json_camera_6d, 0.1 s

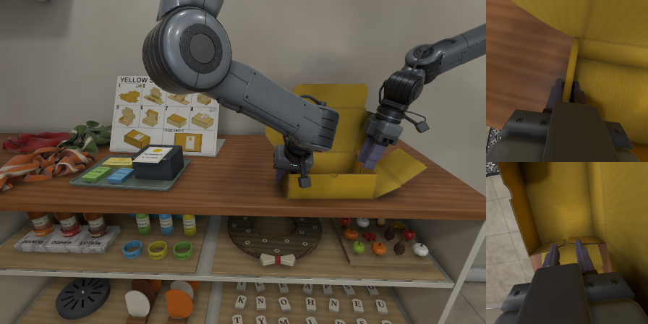R 347 -2 740, -25 88 41, 2 -42 91, 34. L 118 44 768, -13 54 83, 99 14 6, 21. Base. Camera 383, -1 -91 -41
{"right": {"position": [0.347, -0.002, 0.740], "rotation": [-0.969, -0.233, -0.085, 0.021, -0.417, 0.909], "gripper": 0.034}, "left": {"position": [0.118, 0.044, 0.768], "rotation": [0.080, -0.832, 0.549, 0.989, 0.137, 0.063], "gripper": 0.021}, "base": [0.000, 0.000, 0.000]}

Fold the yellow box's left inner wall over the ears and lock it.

{"right": {"position": [0.350, 0.005, 0.742], "rotation": [-0.972, -0.223, -0.077, 0.023, -0.413, 0.910], "gripper": 0.035}, "left": {"position": [0.118, 0.055, 0.773], "rotation": [0.094, -0.842, 0.531, 0.984, 0.158, 0.077], "gripper": 0.017}, "base": [0.000, 0.000, 0.000]}
